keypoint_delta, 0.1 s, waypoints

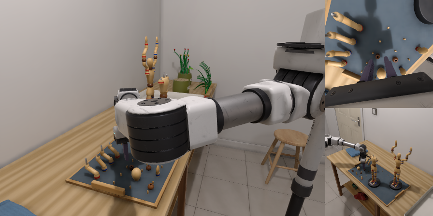R -106 415 628, 1 100 1, 90 -2 43, 29. Base. Camera 486, 0 34 94, 100 -1 0

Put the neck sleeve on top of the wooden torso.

R498518497499500500500500499 B500500500
